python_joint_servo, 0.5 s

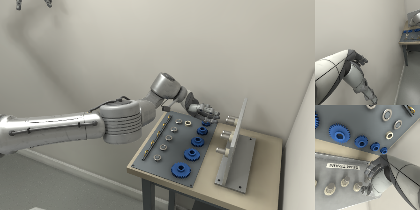R joints 85 41 -97 77 39 -71 -33, 862 -285 138, 57 -82 -7, 40 36 -84, 38, tips 14 24 134, 25 78 135, 6 78 135, -11 43 70. L joints 34 99 29 127 110 -105 51, 396 405 450, 0 0 -100, -100 0 0, 104, tips 9 10 133, 25 -112 135, 6 -113 135, -11 -113 131. Torso joints 679. Base. Camera 280 -862 758, 40 71 -58, 87 -49 0
right.servo_j([1.482, 0.709, -1.701, 1.343, 0.672, -1.242, -0.574])
right.gripper.move(0.038)
right.move_thumb(0.014, 0.024, 0.134)
right.move_index(0.025, 0.078, 0.135)
right.move_middle(0.006, 0.078, 0.135)
right.move_ring(-0.011, 0.043, 0.070)
left.servo_j([0.591, 1.735, 0.504, 2.224, 1.922, -1.839, 0.898])
left.gripper.move(0.104)
left.move_thumb(0.009, 0.010, 0.133)
left.move_index(0.025, -0.112, 0.135)
left.move_middle(0.006, -0.113, 0.135)
left.move_ring(-0.011, -0.113, 0.131)
torso.move(0.679)
base.move(0.000, 0.000, 0.000)

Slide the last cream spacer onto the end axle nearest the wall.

right.servo_j([1.459, 0.651, -1.447, 1.276, 0.993, -1.253, -0.425])
left.servo_j([0.591, 1.737, 0.502, 2.224, 1.923, -1.837, 0.898])
